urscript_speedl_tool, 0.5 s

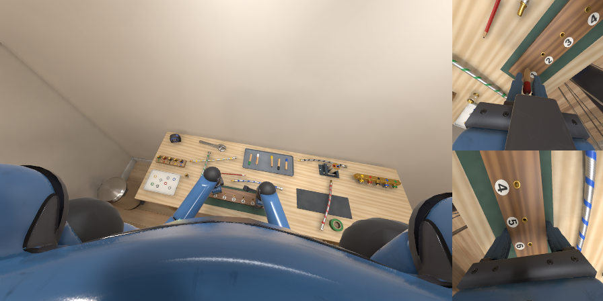R 184 900 188, 0 100 0, 20 0 98, 70. L -59 841 236, 0 100 0, 34 0 -94, 24. Base. Camera 920, 0 86 50, 100 0 0

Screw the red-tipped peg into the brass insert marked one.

speedl(in_tool([0.000, 0.000, 0.000, 0.00, 0.00, 0.00]), a=5) # right
rq_move(98) # right
speedl(in_tool([0.001, 0.002, 0.000, 0.00, -0.01, -2.08]), a=5) # left
rq_move(190) # left
set_base([0.000, 0.000, 0.000])
